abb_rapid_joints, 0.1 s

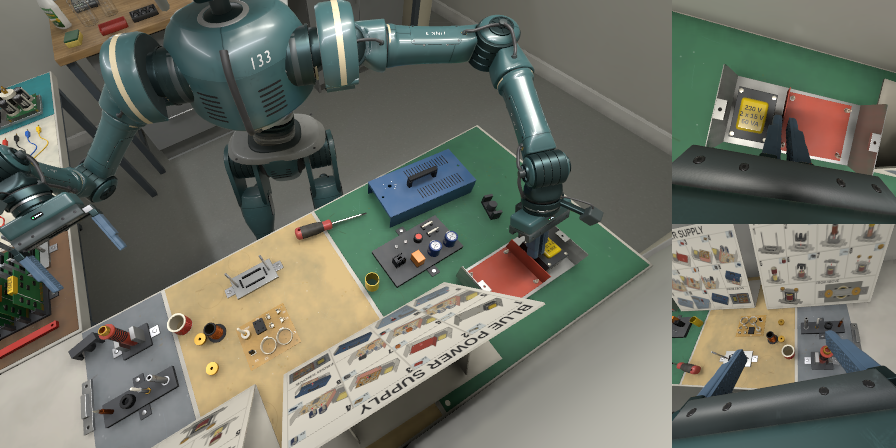R joints 16 45 19 129 -106 94 -5, 432 -294 259, 63 43 -64, 57 -82 1, 110. L joints 40 87 -53 89 -105 57 31, 447 585 79, 36 17 -92, 41 -91 -1, 8. Torso joints 442. Base. Camera 721 175 747, -52 -3 -85, 10 99 -9
T_ROB_R: MoveAbsJ [16.5,45.3,18.5,129.4,-105.9,93.6,-4.7], vmax, fine, tool0;
T_ROB_R: g_MoveTo 110.0;
T_ROB_L: MoveAbsJ [40.3,86.9,-53.2,89.0,-104.7,56.9,30.8], vmax, fine, tool0;
T_ROB_L: g_MoveTo 8.3;
Set_torso [441.9];
Set_base [0.0,0.0,0.0];

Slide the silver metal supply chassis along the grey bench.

T_ROB_L: MoveAbsJ [40.6,86.5,-52.9,89.0,-106.1,58.3,34.8], vmax, fine, tool0;
T_ROB_L: g_MoveTo 9.2;
